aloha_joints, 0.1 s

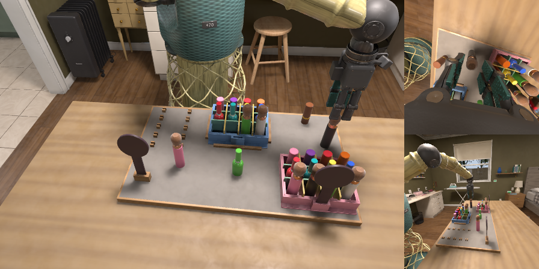R joints 121 -6 59 70 -48 -73 -14, 777 256 168, 1 0 -100, 96 -27 1, 40. Torso joints 540. Camera 1295 -151 679, -69 6 -72, 13 99 -5
[2.107, -0.105, 1.021, 1.219, -0.833, -1.276, -0.243, 0.36, 0.540]

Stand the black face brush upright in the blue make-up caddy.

[2.094, -0.109, 1.007, 1.229, -0.839, -1.251, -0.238, 0.36, 0.540]
